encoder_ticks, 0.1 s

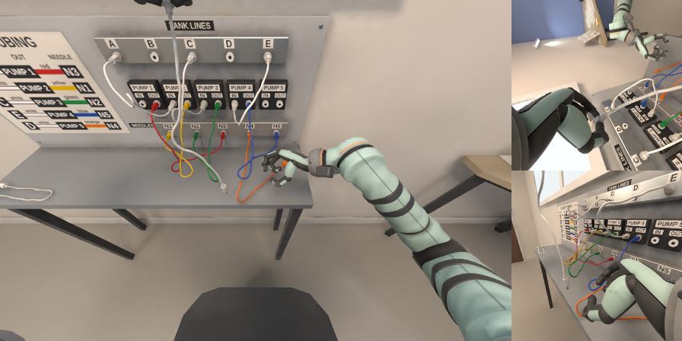R joints 37 39 -22 126 89 -75 66, 409 -29 1020, -25 67 -70, 87 47 15, 12, tips 14 22 91, 15 57 91, 6 37 62. L joints 104 66 -34 116 115 -99 13, 444 110 1337, 77 14 -62, -18 98 0, 4, tips 14 -27 90, 15 -49 92, 6 -38 52. Torso joints 246. Base. Head 0 43. Camera 139 0 1367, 64 0 -77, 0 -100 0
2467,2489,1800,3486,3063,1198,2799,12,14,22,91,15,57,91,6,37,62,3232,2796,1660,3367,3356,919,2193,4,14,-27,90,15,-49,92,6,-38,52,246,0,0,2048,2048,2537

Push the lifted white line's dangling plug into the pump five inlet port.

2503,2408,1717,3459,2915,1160,2957,13,14,22,90,15,57,91,6,37,61,3225,2789,1672,3367,3357,906,2198,0,14,-33,87,16,-43,89,6,-38,52,246,0,0,2048,2048,2536
